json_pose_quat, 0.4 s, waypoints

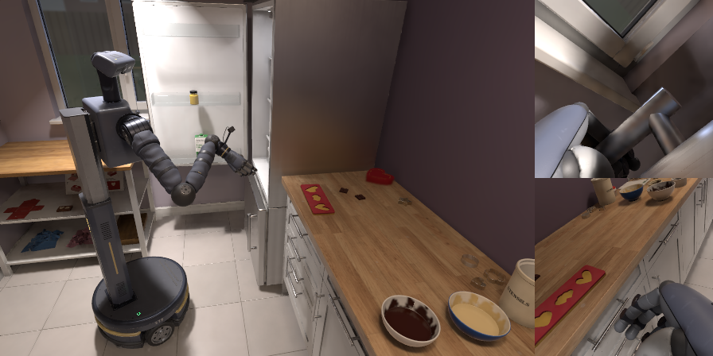R 498 -447 146, 76 -11 -64, -21 -97 -9, 64, tips 16 -12 123, 21 68 125, 4 68 125, -12 50 119, -25 51 105. L 534 689 83, 86 -49 -13, -49 -87 -2, 0, tips 14 -53 119, 22 -47 125, 4 -44 123, -11 -41 118, -28 -52 109. Base. Camera -296 -1494 764, 58 68 -45, 77 -64 2
{"right": {"position": [0.498, -0.447, 0.146], "rotation": [0.006, 0.899, -0.113, 0.423], "gripper": 0.064, "thumb": [0.016, -0.012, 0.123], "index": [0.021, 0.068, 0.125], "middle": [0.004, 0.068, 0.125], "ring": [-0.012, 0.050, 0.119], "little": [-0.025, 0.051, 0.105]}, "left": {"position": [0.534, 0.689, 0.083], "rotation": [0.162, 0.727, -0.197, 0.638], "gripper": 0.000, "thumb": [0.014, -0.053, 0.119], "index": [0.022, -0.047, 0.125], "middle": [0.004, -0.044, 0.123], "ring": [-0.011, -0.041, 0.118], "little": [-0.028, -0.052, 0.109]}, "base": [0.000, 0.000, 0.000]}

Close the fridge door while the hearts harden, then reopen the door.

{"right": {"position": [0.497, -0.447, 0.146], "rotation": [0.000, 0.900, -0.111, 0.421], "thumb": [0.016, -0.011, 0.124], "middle": [0.004, 0.067, 0.125], "ring": [-0.012, 0.051, 0.119], "little": [-0.024, 0.050, 0.106]}, "left": {"position": [0.534, 0.689, 0.084], "rotation": [0.161, 0.728, -0.196, 0.637], "thumb": [0.023, -0.087, 0.092], "index": [0.016, -0.018, 0.106], "middle": [0.005, -0.035, 0.117], "little": [-0.027, -0.050, 0.109]}}
